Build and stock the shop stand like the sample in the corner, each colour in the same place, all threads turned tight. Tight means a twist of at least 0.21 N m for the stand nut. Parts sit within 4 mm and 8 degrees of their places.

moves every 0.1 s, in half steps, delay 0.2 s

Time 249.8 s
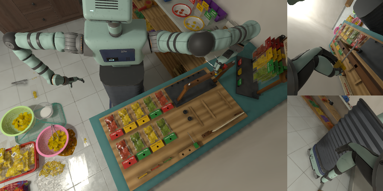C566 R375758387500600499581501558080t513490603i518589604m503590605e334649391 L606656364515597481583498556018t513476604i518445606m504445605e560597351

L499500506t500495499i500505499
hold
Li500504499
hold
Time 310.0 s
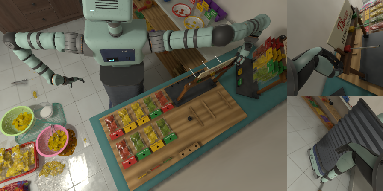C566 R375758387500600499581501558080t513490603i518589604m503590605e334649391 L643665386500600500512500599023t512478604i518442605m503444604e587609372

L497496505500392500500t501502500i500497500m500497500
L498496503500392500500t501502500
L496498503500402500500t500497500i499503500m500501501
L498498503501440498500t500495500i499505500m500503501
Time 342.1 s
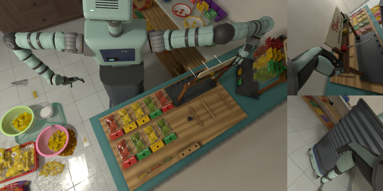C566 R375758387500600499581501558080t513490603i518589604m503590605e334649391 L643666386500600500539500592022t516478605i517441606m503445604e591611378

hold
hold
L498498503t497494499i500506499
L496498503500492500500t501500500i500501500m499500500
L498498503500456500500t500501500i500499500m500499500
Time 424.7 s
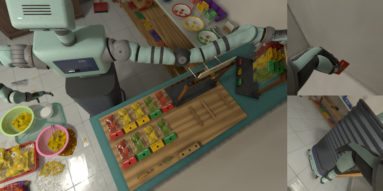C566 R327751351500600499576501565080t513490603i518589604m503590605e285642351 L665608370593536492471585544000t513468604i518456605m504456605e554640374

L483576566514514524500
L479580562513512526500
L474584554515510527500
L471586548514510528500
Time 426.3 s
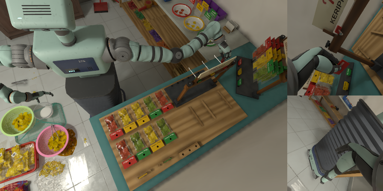C566 R327751351500600499576501565080t513490603i518589604m503590605e285642351 L635686404537592490447530579000t513468604i518456605m504456605e551666388

L442586504508510530500
L441582503508508527500
L441578503506508526500
L451562502505508524500
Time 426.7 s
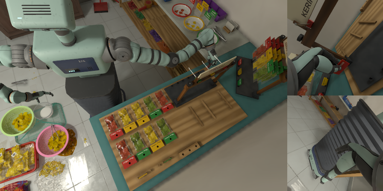C566 R327751351500600499576501565080t513490603i518589604m503590605e285642351 L622706405516599494448513584000t513468604i518456605m504456605e547675387

L465540501505506516500e486526504
L481518501502502508500e490520506
L493504501
Lt502492498i500504499
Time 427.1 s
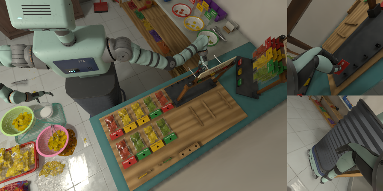C566 R327751351500600499576501565080t513490603i518589604m503590605e285642351 L612719406501600497450503587000t513468604i518456605m504456605e544681388

hold
hold
hold
hold
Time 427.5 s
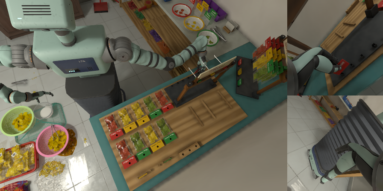C566 R327751351500600499576501565080t513490603i518589604m503590605e285642351 L612719406501600497450503587000t514467605i518455606m504456605e544681388

hold
L498496499
hold
L498498499
L498498499
hold
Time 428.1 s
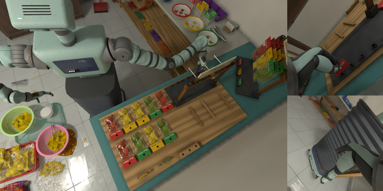C566 R327751351500600499576501565080t513490603i518589604m503590605e285642351 L612719405501600497450503587000t514467605i519455606m504456605e544681387

hold
L500502500498504499500t500493497m499502499
L501508498498510499500
L501510498497512501500
L500512500496510500500
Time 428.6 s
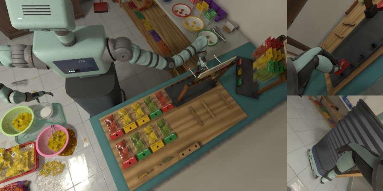C566 R327751351500600499576501565080t513490603i518589604m503590605e285642351 L612720405501600496453504588000t514467604i519455606m503456605e544681389

L500514500e494506519
L500512500e491512516
L499508502
hold
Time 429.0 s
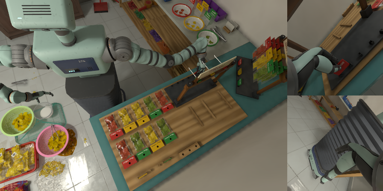C566 R327751351500600499576501565080t513490603i518589604m503590605e285642351 L612724405500600494457505590000t514467604i519455606m503456605e543682393

hold
L498496499
hold
hold
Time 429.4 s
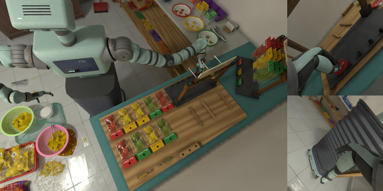C566 R327751351500600499576501565080t513490603i518589604m503590605e285642351 L612724405501600494457505590000t514467604i519455606m503456605e543682393

L499500502498500499500
L499504502496500500500t500493498i499506498
L499508502496500500500e494504519
L500508500e493506517
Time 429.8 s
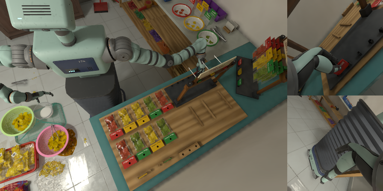C566 R327751351500600499576501565080t513490603i518589604m503590605e285642351 L612725405501600493457507590000t514467604i518455606m503456605e543682394

Le497504510
hold
hold
Lt500494498i499504498
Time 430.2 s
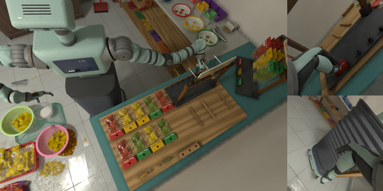C566 R327751351500600499576501565080t513490603i518589604m503590605e285642351 L612726405501600492457508590000t513468604i518456606m503456605e542683396

L499498502500502500500t500498500i500501500m500501500
Lt500501500i500499500m500499500
Lt500501500i500499500m500498500
Lt500502500i500498500m500498500
L498492499t500503500i500497500m500497500
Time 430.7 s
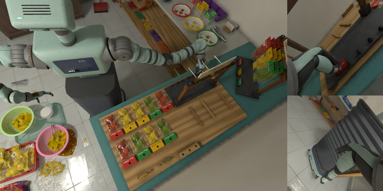C566 R327751351500600499576501565080t513490603i518589604m503590605e285642351 L612726405501600492458508591002t513469605i518455606m503455606e542683397

L498468499t500506500i500493500m500493500
L502440501500498500500t500506500i500492500m500492500
L511416504501496498500t500504500
L523400508504494497500m501497500
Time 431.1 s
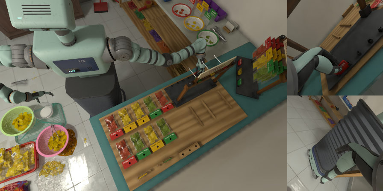C566 R327751351500600499576501565080t513490603i518589604m503590605e285642351 L612722405501600492458508590010t513473605i518450606m503450605e543681395

L531394510506492497500
L532392509506490497500
L529392505505490496500
L528392500505492496500i500501499
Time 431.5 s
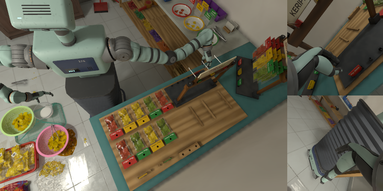C566 R327751351500600499576501565080t513490603i518589604m503590605e285642351 L618701407503600496453505588017t513475605i518445606m504446605e548670396

L524392490505492496500
L519390483505490496500
L514392471505492496500
L510396462505494496500
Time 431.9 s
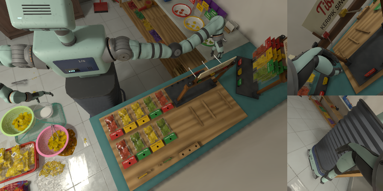C566 R327751351500600499576501565080t513490603i518589604m503590605e285642351 L624677406506600500447503585017t513475605i518446605m504446605e552655396

L505402450505494498500
L502408439504494500500
L497418427
L494430416499498502500
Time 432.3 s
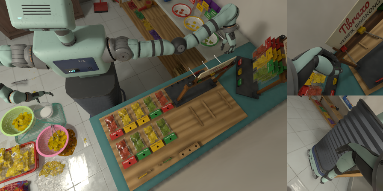C566 R327751351500600499576501565080t513490603i518589604m503590605e285642351 L626655397507600505443500582017t513475605i518446605m504446605e553643391

L493446407500500504500
L490462398500500504500
L489474393497502505500
L485484391496504507500
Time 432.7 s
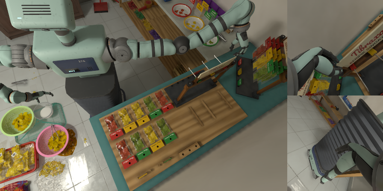C566 R327751351500600499576501565080t513490603i518589604m503590605e285642351 L625642378505600508442497581017t513475605i518446605m504446605e553637382

L481494391498504508500
L477500389498502508500
L474504391496502507500
L470510394496504507500
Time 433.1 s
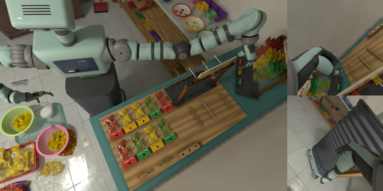C566 R327751351500600499576501565080t513490603i518589604m503590605e285642351 L622639354500600508443493582017t513475605i518446605m504446605e553637372

L467516395496504507500
L465520395497504505500
L461524398499504506500e484528438
L456526402498504508500
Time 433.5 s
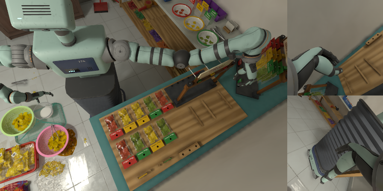C566 R327751351500600499576501565080t513490603i518589604m503590605e285642351 L615642330495600507444491582017t513475605i518446605m504446605e552641360

L454528406
L452532409497502505500
L449536414497504505500
L446538417497502505500
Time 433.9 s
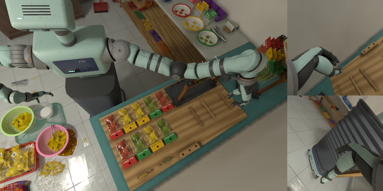C566 R327751351500600499576501565080t513490603i518589604m503590605e285642351 L606649308491599507446489584017t513475605i518446605m504446605e547648348

L443542418497502505500
L441544421495502504500
L438544426494502506500
L438546431
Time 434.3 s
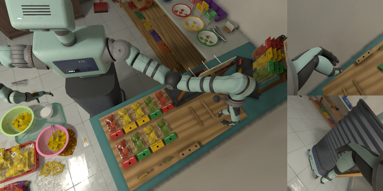C566 R327751351500600499576501565080t513490603i518589604m503590605e285642351 L594658289488599506448489585017t513475605i518446605m504446605e542658339

L435546432495502504500
L431548434495502504500
L430548438495500504500
L430548440494500503500
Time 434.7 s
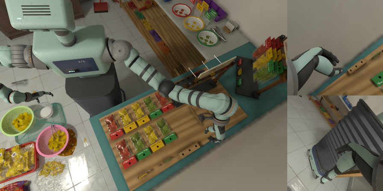C566 R327751351500600499576501565080t513490603i518589604m503590605e285642351 L578670271485599503449490586017t513475605i518446605m504446605e535668334

L428550441494500503500
L426552445495502504500
L425550446495502504500
L424550448494500503500
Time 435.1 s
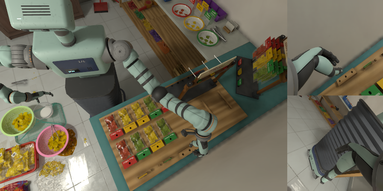C566 R326751351500600499576501565080t513490603i518589604m503590605e285642351 L564681259483598500449492586017t513475605i518446605m504446605e526677330

L422550452494500503500
L419550452493500505500
L418552454494500503500
L419552457494502503500
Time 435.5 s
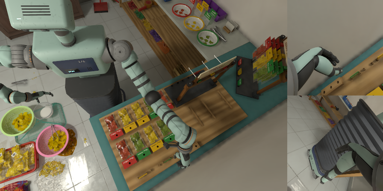C566 R326751351500600499576501565080t513490603i518589604m503590605e285642351 L546692247480598496450494586017t513475605i518446605m504446605e517684328

L418550459492502502500
L417550460492500502500
L416552462494500503500
L420550467494500503500
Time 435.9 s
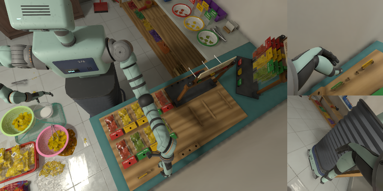C566 R326751351500600499576501565080t513490603i518589604m503590605e285642351 L527704236478597491451497587017t513475605i518446605m504446605e508690327

L434538474494500503500
L452526483495500502500
L477510492
hold
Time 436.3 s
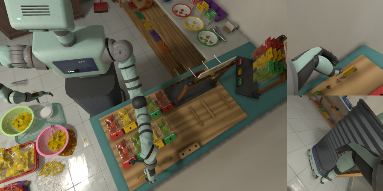C566 R326751350500600499576501565080t513490603i518589604m503590605e285642351 L511715229476596487451500587017t513475605i518446605m504446605e501693326

L501498503499500502500
L503498504
L503500504
L505516503
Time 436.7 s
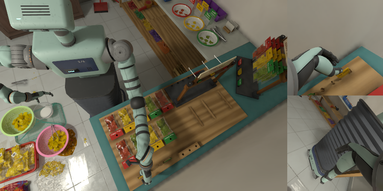C566 R326751351500600499576501565080t513490603i518589604m503590605e285642351 L509716228476596486451500587017t513476605i518446605m504446605e500694326

L506536501
L506544501
L505546503t499498500i500502500m500502500
L503538502t500496499i499501500m500502499
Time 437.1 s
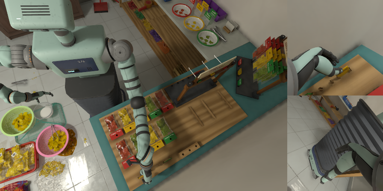C566 R326751351500600499576501565080t513490603i518589604m503590605e285642351 L510722228476596486451500587017t513475605i518446605m504446605e500695327

L503528504t500497500i500501500m500502500
L501514503t500495500i500504500m500505500
hold
Lt500495500i500504500m500505500
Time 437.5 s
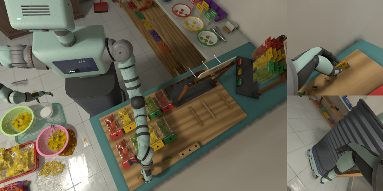C566 R326751351500600499576501565080t513490603i518589604m503590605e285642351 L510730228476596486451500587011t513472605i518448605m504449605e500696328

Lt500495500i500504500m500505500
Lt500495500i500504500m500505500
Lt500495500i500505500m500505500
Lt500500499i500505500m500500499
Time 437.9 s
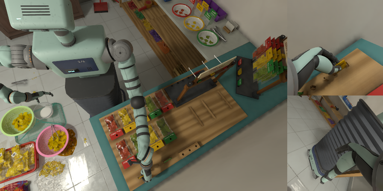C566 R326751351500600499576501565080t513490603i518589604m503590605e285642351 L510730228476596486451500587002t513468605i518453605m504454606e500696328

Lt500496498i500501499m500502498
Lt501491497i499503498m500504498
Lm500504499
L503496504m500503499
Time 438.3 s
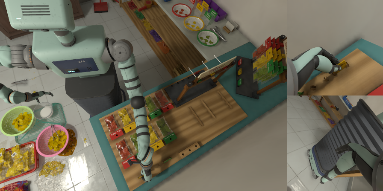C566 R326751351500600499576501565080t513490603i518589604m503590605e285642351 L510730228476596486451500587000t513468605i518455606m504455605e500696328

hold
L503498504m500504498
hold
hold
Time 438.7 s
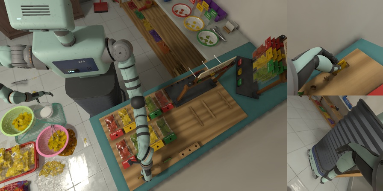C566 R326751351500600499576501565080t513490603i518589604m503590605e285642351 L510730228476596486451500587000t513466605i517454605m503454606e501696328

L503476504
L503454506
L512438516499502502500
L525432533498506499500
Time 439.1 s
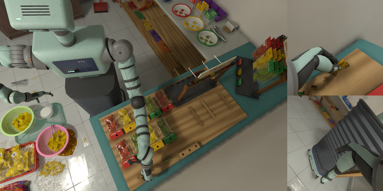C566 R326751350500600499576501565080t513490603i518589604m503590605e285642351 L511727229476596486451500587000t513466605i517454605m503454606e501696328

L543450558497510498500
L558472581497512498500
L561480592498512499500t499493497i500505498
L559484595499512497500
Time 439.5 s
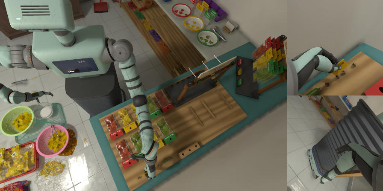C566 R326751351500600499576501565080t513490603i518589604m503590605e285642351 L517715238476596485455503589000t513466605i517454605m503455606e506700336

L554486597499512497500
L548486598501510498500
L544488602503508499500
L538490604504508497500
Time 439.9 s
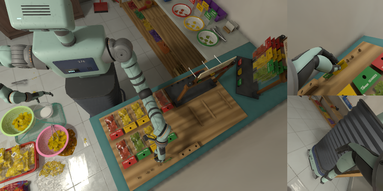C566 R326751351500600499576501565080t513490603i518589604m503590605e285642351 L529712258477596486463505593000t513466604i518454605m503455606e514705351

L530494606504506497500
L523498609503504499500e512514585
L516502610501504498500e503514589
L510506609e496512594
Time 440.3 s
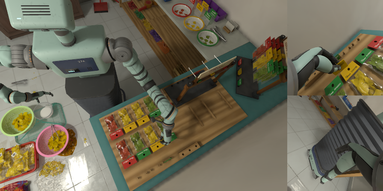C566 R326751351500600499576501565080t513490603i518589604m503590605e285642351 L537710281478597488468504594000t513466604i518454605m503455606e519708369

L507510610501500498500e486510598
L506512611e477506599
L506512611502498501500e469504597
L509514611500496500500e463500594
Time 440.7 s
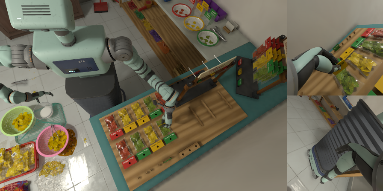C566 R326751351500600499576501565080t513490603i518589604m503590605e285642351 L539712305480597488469505595000t513466604i518454605m503455606e515711391

L515514609500496500500e461496590
L520512608499496502500e460488583
L529512608501494503500e462484575
L537510606501494503500e468482565
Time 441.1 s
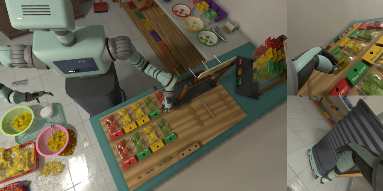C566 R326751351500600499576501565080t513490603i518589604m503590605e285642351 L541715329481597487466506594000t513466604i518454605m503455606e506710410

L544506601500494500500e478478556
L552506596500494500500e487476548
L558506592501494503500e498476536
L566504587501494503500e509476528
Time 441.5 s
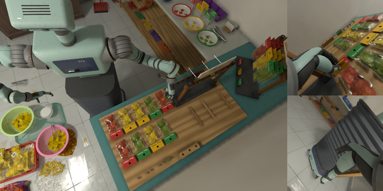C566 R326751351500600499576501565080t513490603i518589604m503590605e285642351 L550717352481597485462506592000t513466604i518454605m503455606e500706423

L571502581502494501500e522476522
L575502579502492501500e531476515
L577502575502492501500e536476509
L581500573500494500500e544472504
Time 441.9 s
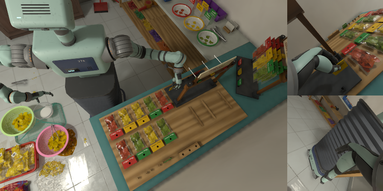C566 R326751351500600499576501565080t513490603i518589604m503590605e285642351 L567718373480597484457506590000t513466604i518454605m503455606e505700428

L582500571500492500500e548470500
L577500566502492501500e550470496
L562500553502494501500e545474493
L544500536
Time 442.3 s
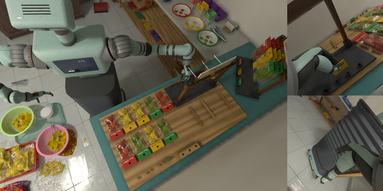C566 R327751351500600499576501565080t513490603i518589604m503590605e285642351 L582719387479596482453506588000t513466604i518454605m503455606e515694428

L524498518
hold
L500498500501498498500
hold
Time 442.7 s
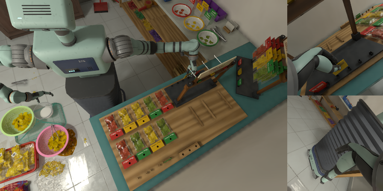C566 R327751351500600499576501565080t513490603i518589604m503590605e285642351 L590719394479596482451505587000t513466604i518454605m503455606e520691427

hold
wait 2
L499498497
hold
hold
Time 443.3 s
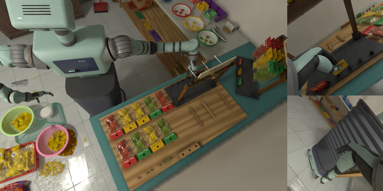C566 R327751351500600499576501565080t513490603i518589604m503590605e285642351 L590719394480596482450505587000t513466604i518454605m503455606e519691427

hold
L499504497500504500500
L500512496501508498500
L500514496501506498500
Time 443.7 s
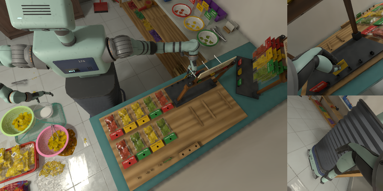C566 R327751351500600499576501565080t513490603i518589604m503590605e285642351 L590720393480596483452505587000t513466604i518454605m503455606e519691427

L500514496501504498500
L501512498
L500510500502502501500
hold
